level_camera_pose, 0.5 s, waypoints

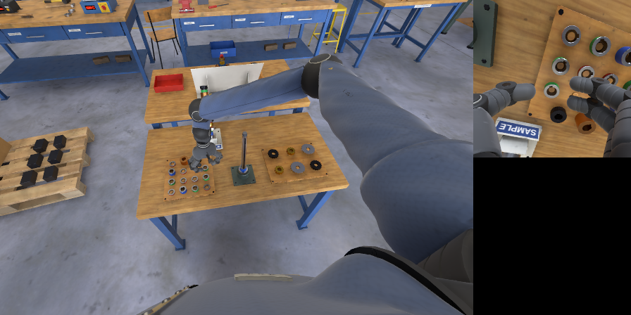R -155 853 594, -4 100 2, -92 -3 -40, 45, tips 0 -34 159, 15 33 161, -15 33 160. Base. Head -11 52. Camera 930, 0 79 61, 100 0 0
R461713399496600502408497460045t500500500i500500500m500500500 B500500500 E500500

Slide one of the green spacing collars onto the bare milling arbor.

R456720408499600501406499467045
